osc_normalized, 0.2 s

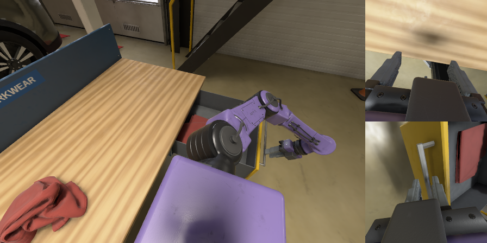R -224 -553 773, 56 0 -83, 83 0 56, 24. L 358 261 983, 0 0 -100, 0 -100 0, 94. Base. Head -69 52. Camera 76 -71 1474, 22 -58 -78, -93 -36 0

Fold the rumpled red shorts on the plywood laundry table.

[-0.057, -0.002, 0.118, 0.034, 0.037, -0.112, 0.48, 0.000, 0.000, 0.000, 0.000, 0.000, 0.000, -1.00, 0.000, 0.000, 0.000, 0.000, 0.000]
